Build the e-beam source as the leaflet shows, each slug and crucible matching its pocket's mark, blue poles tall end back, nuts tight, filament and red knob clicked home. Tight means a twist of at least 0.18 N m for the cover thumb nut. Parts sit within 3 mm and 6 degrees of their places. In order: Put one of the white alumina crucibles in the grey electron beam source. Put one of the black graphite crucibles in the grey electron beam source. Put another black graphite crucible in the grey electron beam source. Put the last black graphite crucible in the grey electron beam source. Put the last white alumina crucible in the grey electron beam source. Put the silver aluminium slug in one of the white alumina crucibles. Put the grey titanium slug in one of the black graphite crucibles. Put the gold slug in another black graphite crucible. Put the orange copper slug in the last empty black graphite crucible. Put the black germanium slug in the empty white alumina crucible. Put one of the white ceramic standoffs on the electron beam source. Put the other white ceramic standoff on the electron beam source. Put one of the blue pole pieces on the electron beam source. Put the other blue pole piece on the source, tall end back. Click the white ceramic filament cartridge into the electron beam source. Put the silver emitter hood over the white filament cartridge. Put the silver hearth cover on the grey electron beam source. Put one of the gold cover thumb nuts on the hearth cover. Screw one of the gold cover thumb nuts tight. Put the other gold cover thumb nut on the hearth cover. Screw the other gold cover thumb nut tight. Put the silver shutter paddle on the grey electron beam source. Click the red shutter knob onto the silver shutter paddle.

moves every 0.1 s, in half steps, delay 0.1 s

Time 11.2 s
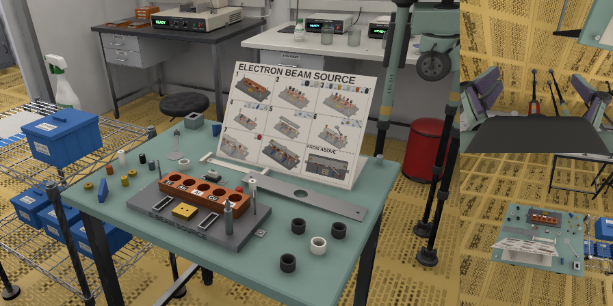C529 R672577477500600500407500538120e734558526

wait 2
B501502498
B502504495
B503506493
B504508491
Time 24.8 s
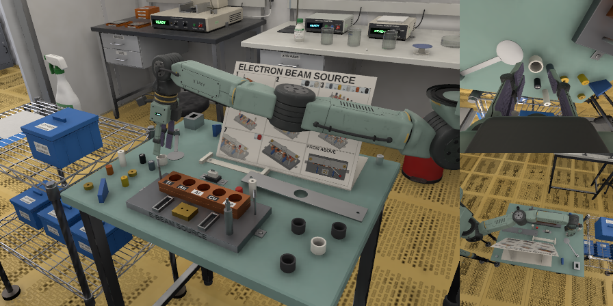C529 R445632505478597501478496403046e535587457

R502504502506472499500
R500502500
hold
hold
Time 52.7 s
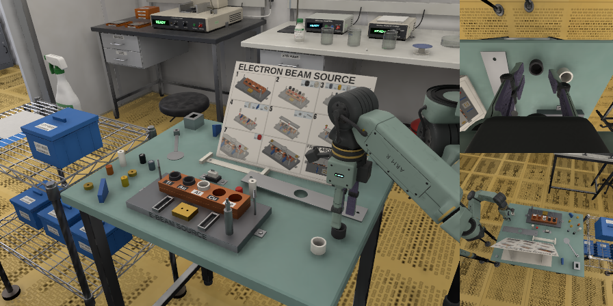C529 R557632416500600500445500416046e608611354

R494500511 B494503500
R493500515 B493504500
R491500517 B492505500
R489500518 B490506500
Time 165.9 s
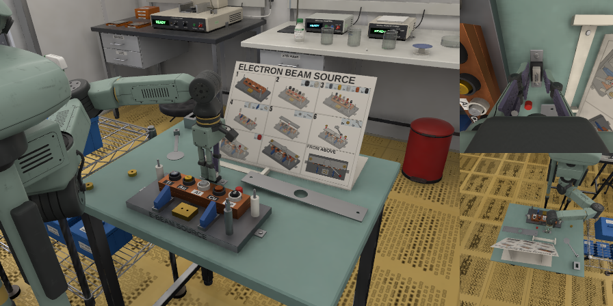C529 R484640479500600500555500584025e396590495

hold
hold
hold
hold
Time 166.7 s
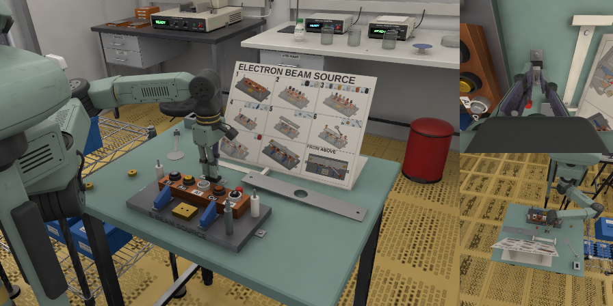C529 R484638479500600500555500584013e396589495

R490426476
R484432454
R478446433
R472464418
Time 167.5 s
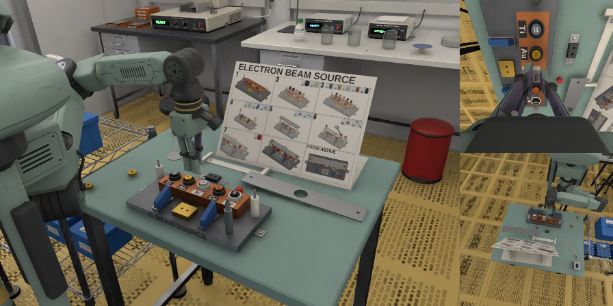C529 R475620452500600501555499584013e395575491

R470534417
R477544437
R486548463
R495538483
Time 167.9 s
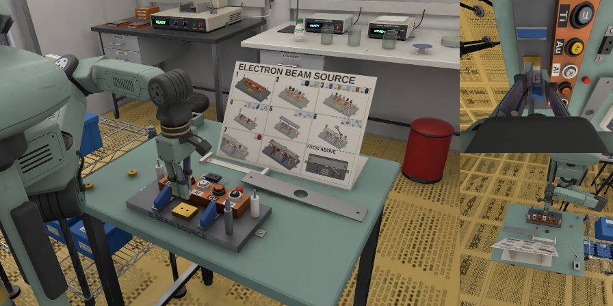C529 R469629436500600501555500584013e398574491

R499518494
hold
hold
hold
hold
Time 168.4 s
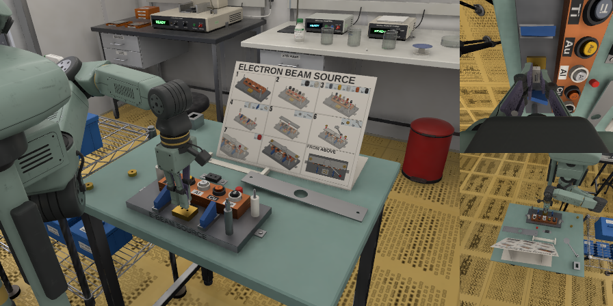C529 R469631435500600500555500584013e398574491

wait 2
R500502500
R500504500
R500508500
R500510500
R500510500
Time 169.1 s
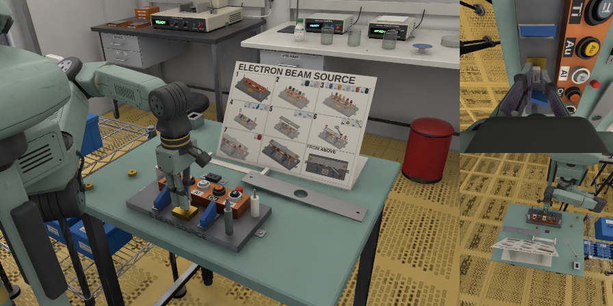C529 R469632435500600500555500584013e399575492

R500508502
R500510502
R500514502
R500514500
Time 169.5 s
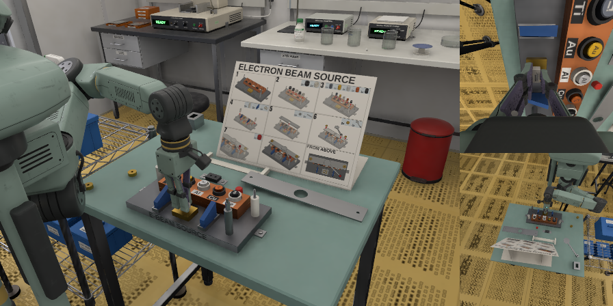C529 R469633435500600500555500584013e398575492

R500516500
R500516500
hold
R500506502
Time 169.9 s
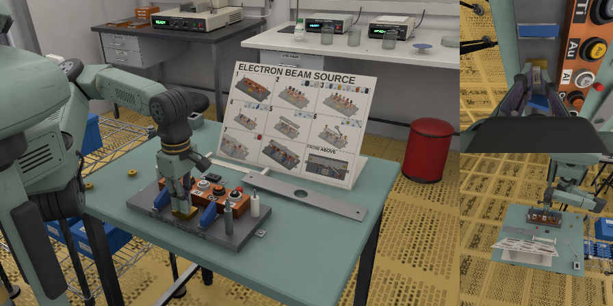C529 R469635435500600500555500584013e399576492

R500502502
R500496500
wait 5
R500500500
hold
hold
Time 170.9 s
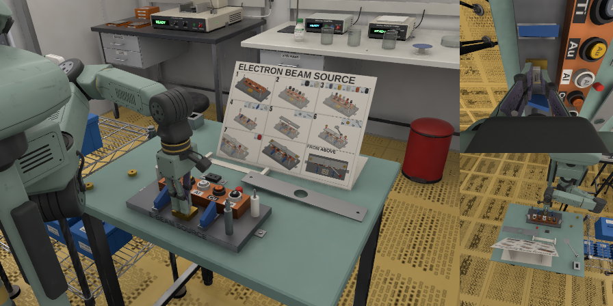C529 R469635435500600500555500584013e399576492

hold
R500500500500500500510
hold
hold
hold
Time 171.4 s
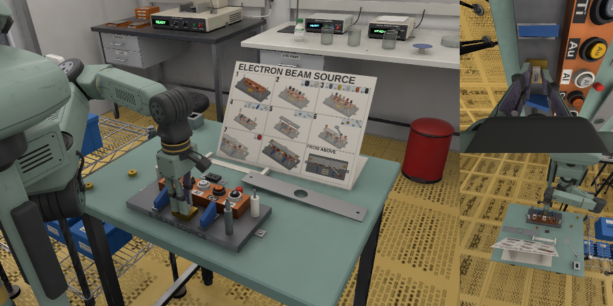C529 R469635435500600500555500584023e399576492

R500492500
R500470500
R501452508
R499454528
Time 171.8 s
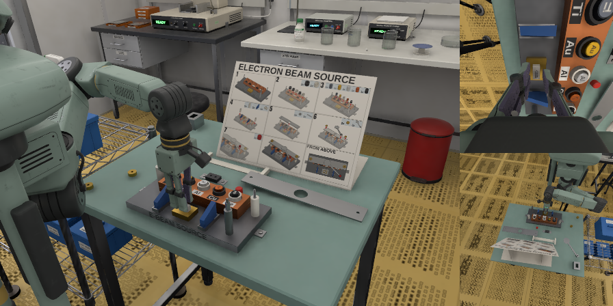C529 R469631435500600500555500584023e398575491

R498464553500500500540
R498478579500500500540
R496488597500502500540
R496496609500502500540
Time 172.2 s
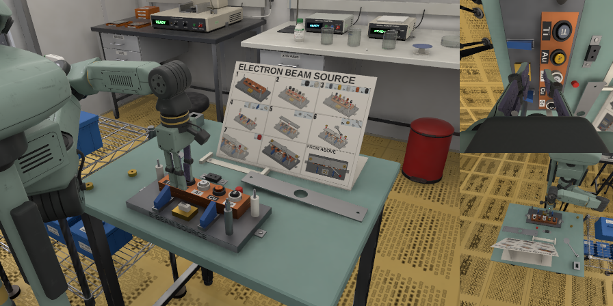C529 R469624448500600500555500584031e391576491

R496500609500500500538e454506487
R496502609502500500500e458490484
R496500609e469500490
R496502611e482512497
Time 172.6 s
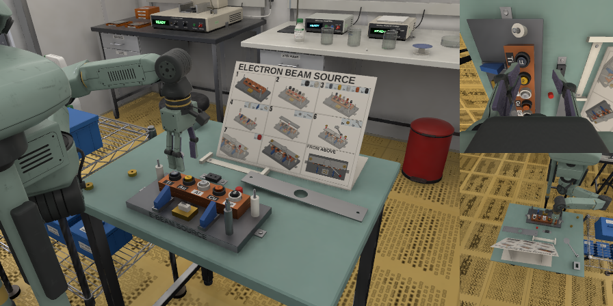C529 R468623472500600499555501583065e381580489

R498502611e487490492
R498502609502502500500e494478491
R496500609
R496500609
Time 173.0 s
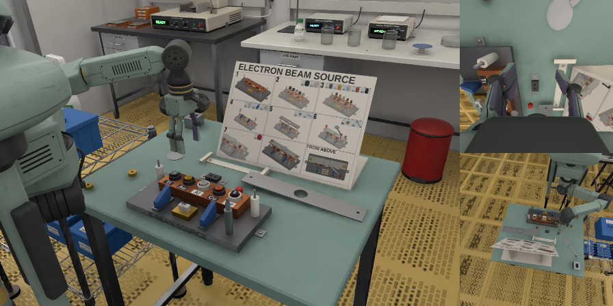C529 R467623498500600499556501583072e379579488

R498500611
R498502611
R499502608
R497502607
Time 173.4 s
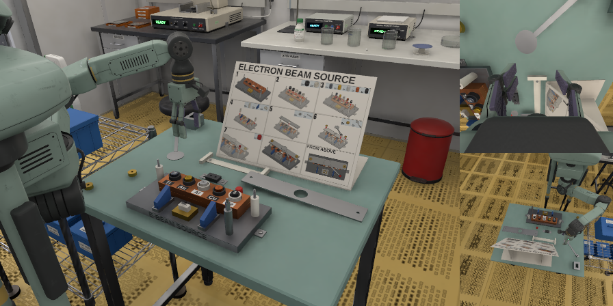C529 R466623519500600499556501583072e382581490

R498502609504502501500
R498502611
R498502609
R498502611
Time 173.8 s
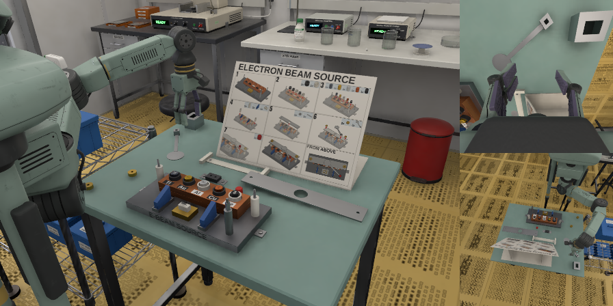C529 R465624542500600499557501582072e391582492

R501504608
R500510600
R500516589
R500526565504502501500
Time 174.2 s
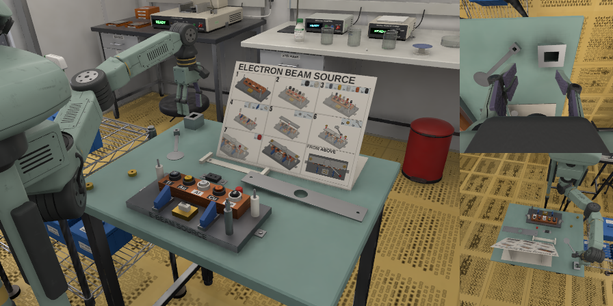C529 R464625564500600498557501582072e408584495

R501532541
R502522521
R502506509
hold
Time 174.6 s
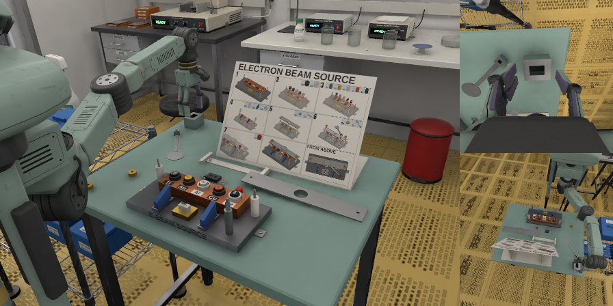C529 R464630571500600499558501582072e420586495

hold
hold
hold
hold
R500514498500494500500
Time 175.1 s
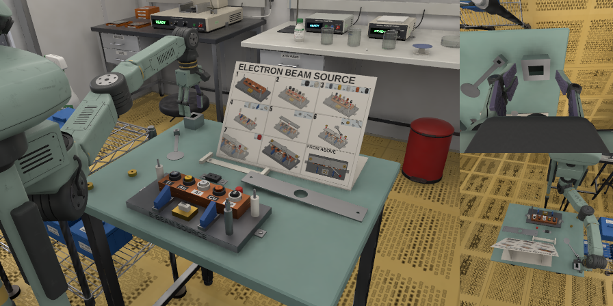C529 R464630572500600500558500582072e420586495

R500530498500488500500
R500538500
R502534500
R502520500
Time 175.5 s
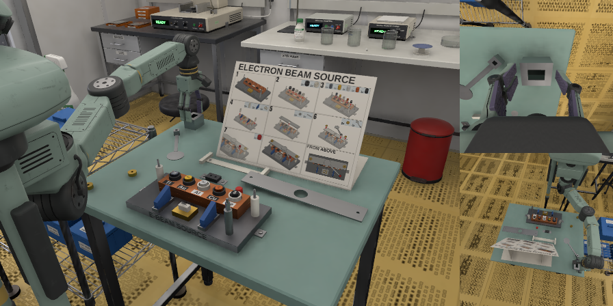C529 R464637571500600500553500585072e417590496

hold
hold
R500500500500500500479
hold
hold
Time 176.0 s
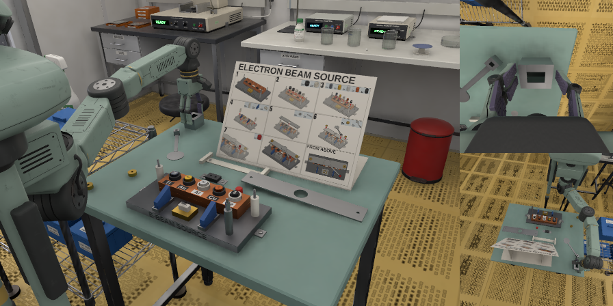C529 R464638571500600500553500585070e417590496

hold
hold
hold
R500496498
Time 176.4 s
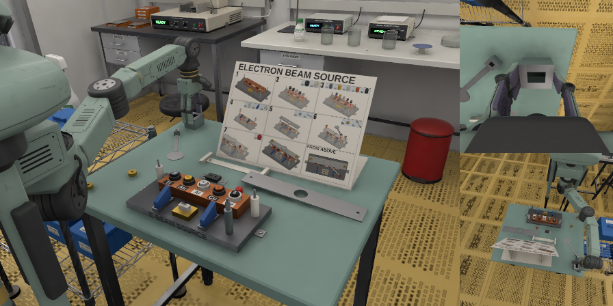C529 R464638571500600500553500585058e417590496

R500480490500496500492
R500460478500492498500
R502454447500484498500
R501458417500478500500
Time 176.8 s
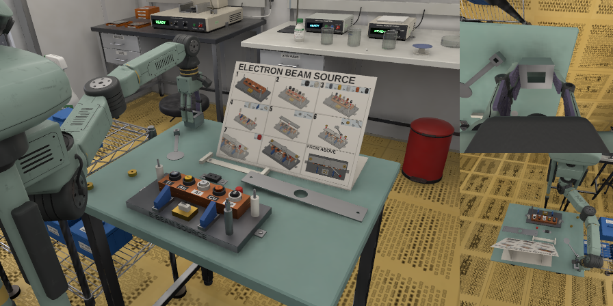C529 R465633568500600501549499587058e409587495

R501470396498474500500
R502476389496470499500
R505482387496466499500
R505482387498464500500
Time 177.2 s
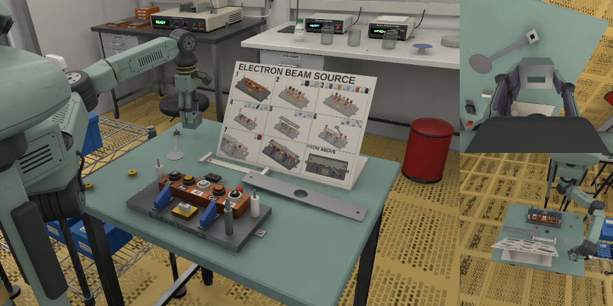C529 R465627546500600501530499595058e391583493

R504482389498464500500
R504482391496462499500
R504484389496460499500
R504484391498460500500
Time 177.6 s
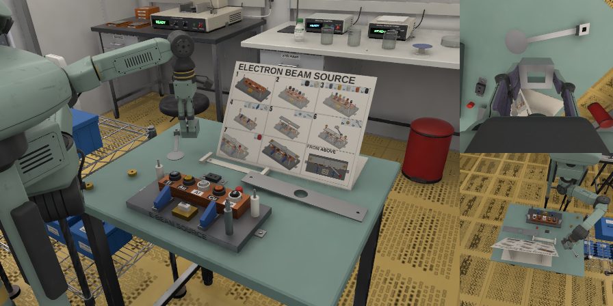C529 R466624522500600501503499600058e382578489

R503482393498460500500
R505482395498462500500
R503484393498460500500
R503484393498460500500
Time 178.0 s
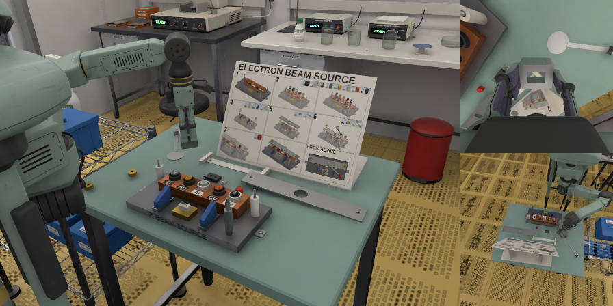C529 R467621502500600501478499597058e378573486

R505482393496460499500e501484494
R506482389496460499500e508496501
R506484387498462500500e517500507
R504482389498464500500e524492504
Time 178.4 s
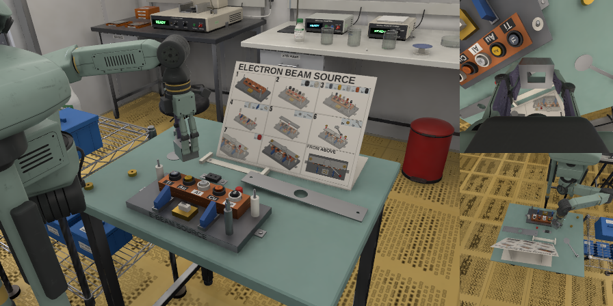C529 R467618478500600501450500586058e378568483

R504482389498464500500e531492508
R505486387498464500500e543492510
R506496387498468500500e556500516
R505508395498472500500e563506520
